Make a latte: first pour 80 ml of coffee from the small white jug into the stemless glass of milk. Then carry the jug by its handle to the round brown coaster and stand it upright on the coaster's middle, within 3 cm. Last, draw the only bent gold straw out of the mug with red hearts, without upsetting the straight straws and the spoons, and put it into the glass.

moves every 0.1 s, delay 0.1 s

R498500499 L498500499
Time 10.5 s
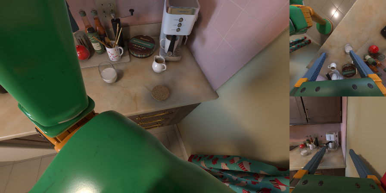C562 R598546252483507598598513516080e578583185 L459531306499600500417499556080e483497270

L494501498498498502500
L488503496496496506500
R499499500 L480505494493492511500
L473506492490489516500
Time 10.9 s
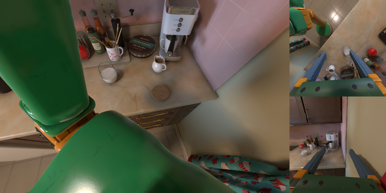C562 R598546252483507598598513516080e578583185 L456531305494600496415497553080e483497271

L469505489487486520500
L468504486485484523500
L470503485483484525500e512513520
L473501484483485526500
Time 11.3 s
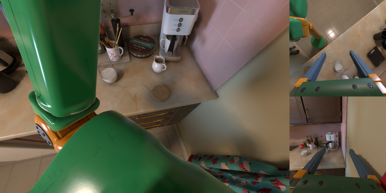C562 R598546252483507598598513516080e578583185 L444533300469591474409479537080e487501278

L478498484483486526500
L483496484482487526500
L488495486481487526500
L492495489481488526500e514528520
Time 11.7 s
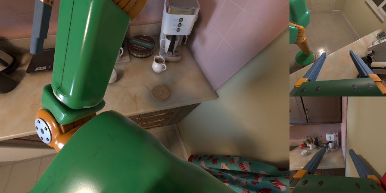C562 R598546252483507598598513516080e578583185 L436533294447565445415454527080e493509287

L496494491481489525500
L498493492481491525500
L502491493481491525500
L505490495480490525500e505535516
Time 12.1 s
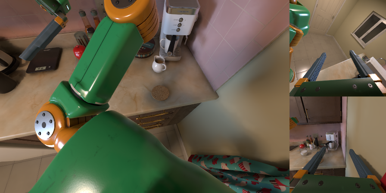C562 R598546251483507598598513516080e578583185 L435530290440524424432433532080e498521295

L509488497481489525500e500533515
L511487499482490525500e499534513
L514487500482490526500e498541512
L517487501483490526500e495547511
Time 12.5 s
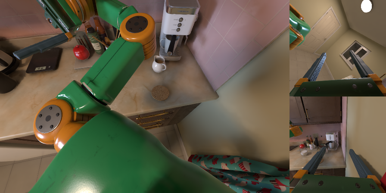C562 R598546251483507598598513516080e578583185 L439524289452480415455422544080e500536301

L520486503483490526500e491552507
L523486504483489527500e487551504
L526488504484489527500e483547501
L528489504485489528500e479545498
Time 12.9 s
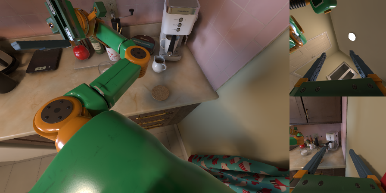C562 R598546251483507598598513516080e578583185 L448518291479445419478422558080e496557305

L530491505486489528500e474542496
L532494506488488528500e472535496
L535496505489488529500e469530495
L537499505491487530500e465527494
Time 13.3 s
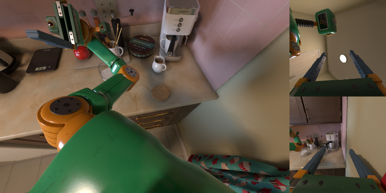C562 R598546251483507598598513516080e578583185 L462515293518430431498430571080e487574303

L539502505493487531500e463521494
L539505505494488531500e462514495
L541509505496488531500e466506498
L542512506499488532500e465499501
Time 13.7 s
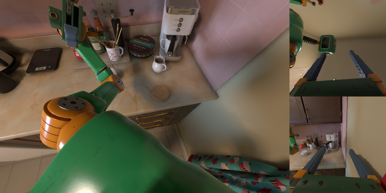C562 R598546251483507598598513516080e579583185 L479516296559441445514440579080e472583301

L543515507501489532500e466492504
L543518507503490532500
L544521508504491532500
L543523509506492531500e476475510
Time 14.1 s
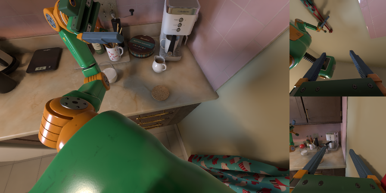C562 R598546252483507598598513516080e579583185 L498522299586477455528448580080e459580302

L541526510507492530500
L538528511508493528500
L535529511508494526500
L533529512508494524500
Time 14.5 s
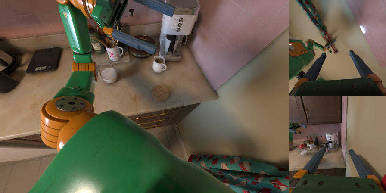C562 R598546252483507598598513516080e579583185 L516533303590519462543455578080e452570307

L530529512509494523500
L527529513510494521500
L523529513511494520500e514479507
L519529513511494519500e512482505
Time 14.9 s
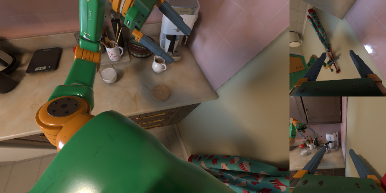C562 R598546251483507598598513516080e578583185 L529546308580553473552461576080e458560311

L515528514511494517500e512483504
L513528514512495516500e515487503
L510527513512497516500e517490502
L509526513512498516500e515489501
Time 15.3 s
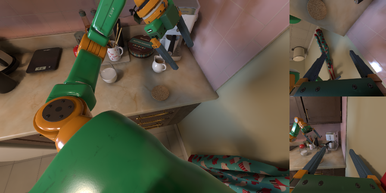C562 R598546251483507598598513516080e578583185 L537559313565575488557463574080e463553313

L507525513512498515500e515488501
L505525513512499515497
L503524513512499515500
Re500499500 L502522513512500515496e517490498
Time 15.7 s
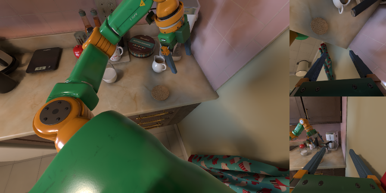C562 R598546251483507598598513516080e578583185 L540571319546589502564466569077e470549314

L500521512512501514500e515490498
L499520512512501514497e518492497
L498519512513502515500e519493496
L497518512513502515496
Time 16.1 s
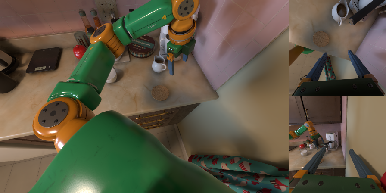C562 R598546251483507598598513516080e578583185 L541581324525595518572470563070e477546313

L496519512512503515500
L495519513512503516497e521494493
L494518514513503517500
L493518514514504517497
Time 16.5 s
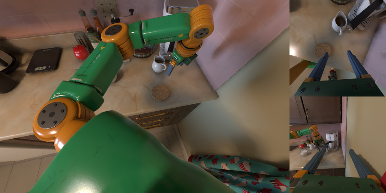C562 R598546251483507598598513516080e578583185 L540590330503594534580477555063e485544310

L492519514514505517500
L491519515515506517500
L491520516515507518500
L491521517515508518500
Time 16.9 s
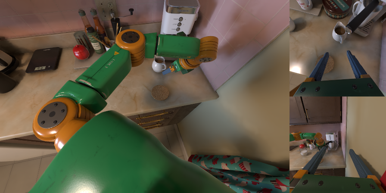C562 R597546251483507598598513516080e578583185 L537599336483583553588488546060e493547307

L492517514513508515500
L494512510511507511500
L496507506507504506500
L498502502503502502500
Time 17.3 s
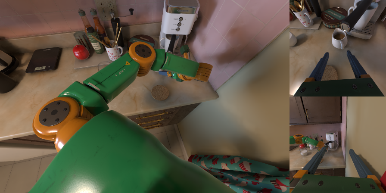C562 R597546251483507598598513516080e578583184 L534606341474568569593500536060e499553303

hold
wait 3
L498500500
L497500500
hold
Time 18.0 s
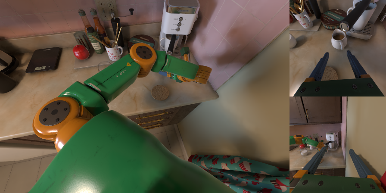C562 R597546251483507598598513516080e578583185 L534606342474567570594500535060e499554303

hold
L498501500500500500496
L500506503502500501500
L501512507504500502497
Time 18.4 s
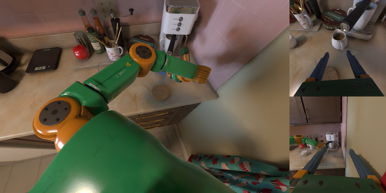C562 R597546251483507598598513516080e578583185 L534606342474567570594500535056e499554303

L498517513
L495518517502501501500
L493516517
L493513514
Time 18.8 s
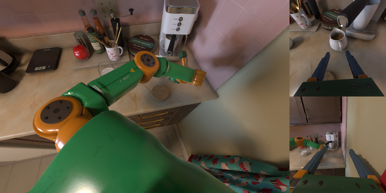C562 R597546251483507598598513516080e578583185 L534613347472563572593501536053e501558300

L495507508
L497503502500500500497
hold
L499499499500500499485
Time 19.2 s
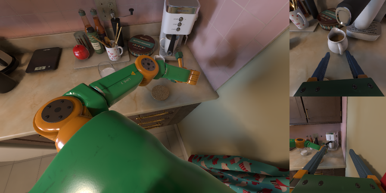C562 R597546251483507598598513516080e578583184 L533617351472563572593501536050e502561300

L499499500
hold
hold
hold
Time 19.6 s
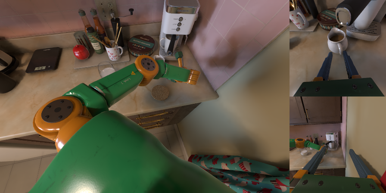C562 R597546251483507598598513516080e578583185 L533617351472563572593500536035e501561300

L498500499500501500487
hold
hold
hold
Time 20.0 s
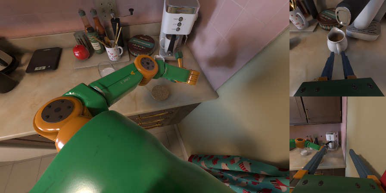C562 R597546251483507598598513516080e578583185 L533617351473563572594500535022e501561300

L498500500500499500477
hold
L498500499500500500500
R498500500
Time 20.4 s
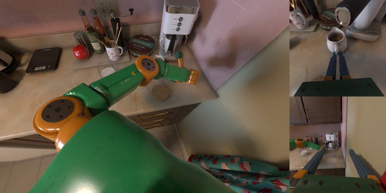C562 R597546251483507598598513516080e578583185 L533617351472563572593500536007e501561300

hold
hold
L498492499
L496483498500498500500
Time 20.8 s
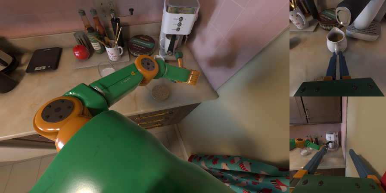C562 R597546251483507598598513516080e578583185 L533617351472563572594500535007e501561300

L487478493501493500500
L478479487501487500500
L472481483501483501500
L470483482501481501500
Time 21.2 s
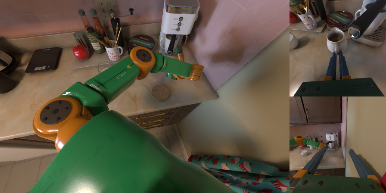C562 R597546251483507598598513516080e578583184 L527608348464564568588500547007e499556302

L469483482502481501500e498489503
L469483482501481501500e496486504
L468483480501481500500e493483506
Re501501500 L467484480500481499500e491482506
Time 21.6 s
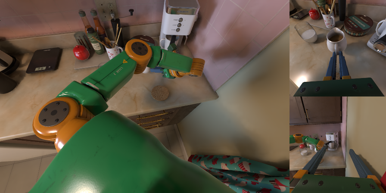C562 R597546251483507598598513516080e578583184 L515603341447564556573500569007e496552305

L465483479499482498500e485476508
L462483478498483497500e477473509
L461485479496487495500e468471509
L463488481495490493500e465471506
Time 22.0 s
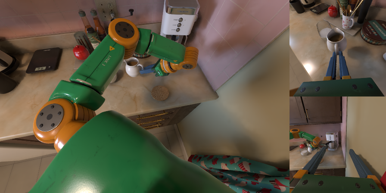C562 R597546251483507598598513516080e578583184 L500596332439569540555499584007e488542309

L470490484496492494500e471476502
L478493488497494496500e480485500
L488496493e490492499
hold
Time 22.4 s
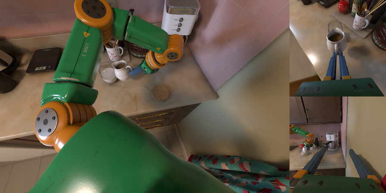C562 R598546251483507598598513516080e578583185 L490593327443576531547499588007e475532311

hold
hold
L495495501499500498500e493493499
L491491502497500494500e484487497
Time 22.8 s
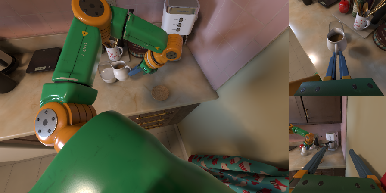C562 R598546251483507598598513516080e578583184 L489593327442576530547500588007e474531310

L490489502495500491500
L491488503495500489500
L491487504494499488500
L490486504493500487500
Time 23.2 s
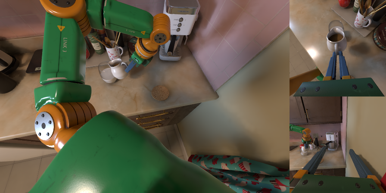C562 R598546251483507598598513516080e578583184 L486588329455586524547500588007e464527309

L489486504493500486500
L488487504493500486500
L489489504494499488500
L491491503494500489500
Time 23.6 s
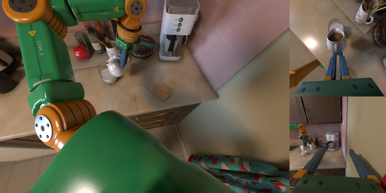C562 R598546251483507598598513516080e578583184 L481582331475596513547500588007e449529306

L495494501495500491500
L497497500497500493500
L497498500498500494500
L497497500497500494500
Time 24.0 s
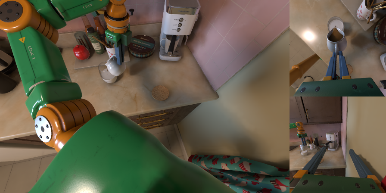C562 R598546251483507598598513516080e579583184 L479581332488599507547500588007e442531304

L497497500497499494500
L497498500497499494500
L497497500497500494500
L497497500497500494500
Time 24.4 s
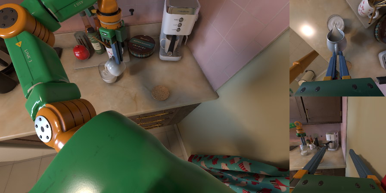C562 R598546251483507598598513516080e579583184 L478580333497600501546500589007e439533303

L497497500497500494500
L497497500497500494500
L496497501497500493500
L496497501497500493500
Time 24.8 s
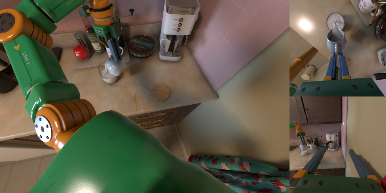C562 R598546251483507598598513516080e579583184 L477579334507600496547500588007e437535302

L496497500498499494500
L496496500498499494500
L496496501497500494500
L496497501497500494500
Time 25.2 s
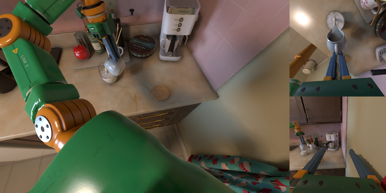C562 R598546251483507598598513516080e579583184 L475578334517598491546500589007e435537301

L498498500498500496500
hold
hold
hold
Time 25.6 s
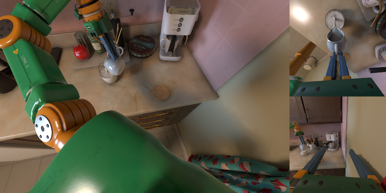C562 R598546251483507598598513516080e579583184 L474577335522597488547500588007e435537301

hold
L499499499
hold
hold
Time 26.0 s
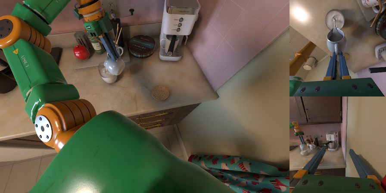C562 R598546251483507598598513516080e579583184 L474577335522597488547500589007e435537301

hold
hold
hold
hold
